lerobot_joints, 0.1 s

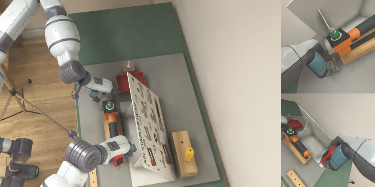R joints 135 50 -70 109 86 -79 29, 732 -127 270, 0 1 -100, 84 54 1, 35, tips 21 29 153, 29 85 154, 5 85 154. L joints -22 119 59 136 59 -75 92, 637 225 65, 2 0 -100, -98 -21 -1, 29, tips 21 -24 153, 22 -91 154, 9 -56 85. Torso joints 272. Base. Camera 816 -545 1465, -1 50 -87, 100 4 2
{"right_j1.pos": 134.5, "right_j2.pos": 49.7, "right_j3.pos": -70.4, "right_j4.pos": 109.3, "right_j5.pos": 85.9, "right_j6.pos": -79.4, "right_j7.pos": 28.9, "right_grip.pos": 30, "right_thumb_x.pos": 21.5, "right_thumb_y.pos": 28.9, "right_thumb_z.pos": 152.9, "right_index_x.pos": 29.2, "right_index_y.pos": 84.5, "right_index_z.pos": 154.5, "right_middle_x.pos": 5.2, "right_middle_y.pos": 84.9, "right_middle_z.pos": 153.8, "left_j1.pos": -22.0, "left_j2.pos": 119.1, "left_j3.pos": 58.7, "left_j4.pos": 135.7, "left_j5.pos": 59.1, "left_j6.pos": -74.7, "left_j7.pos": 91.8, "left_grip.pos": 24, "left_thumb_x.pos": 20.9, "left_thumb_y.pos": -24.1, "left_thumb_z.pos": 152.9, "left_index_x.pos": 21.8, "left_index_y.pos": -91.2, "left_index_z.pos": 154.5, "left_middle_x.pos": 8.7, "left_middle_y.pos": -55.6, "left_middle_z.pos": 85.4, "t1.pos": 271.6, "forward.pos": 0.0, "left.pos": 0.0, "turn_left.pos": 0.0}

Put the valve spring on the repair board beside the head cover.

{"right_j1.pos": 134.4, "right_j2.pos": 49.8, "right_j3.pos": -70.4, "right_j4.pos": 109.3, "right_j5.pos": 85.9, "right_j6.pos": -79.3, "right_j7.pos": 28.8, "right_grip.pos": 18, "right_thumb_x.pos": 24.8, "right_thumb_y.pos": 65.3, "right_thumb_z.pos": 140.1, "right_index_x.pos": 29.0, "right_index_y.pos": 59.2, "right_index_z.pos": 146.3, "right_middle_x.pos": 5.9, "right_middle_y.pos": 72.8, "right_middle_z.pos": 149.4, "left_j1.pos": -19.4, "left_j2.pos": 119.8, "left_j3.pos": 62.4, "left_j4.pos": 134.4, "left_j5.pos": 65.3, "left_j6.pos": -77.1, "left_j7.pos": 89.1, "left_grip.pos": 23, "left_thumb_x.pos": 20.9, "left_thumb_y.pos": -25.1, "left_thumb_z.pos": 152.9, "left_index_x.pos": 21.9, "left_index_y.pos": -90.8, "left_index_z.pos": 154.9, "left_middle_x.pos": 8.7, "left_middle_y.pos": -54.6, "left_middle_z.pos": 91.4, "t1.pos": 273.1, "forward.pos": 0.0, "left.pos": 0.0, "turn_left.pos": 0.0}
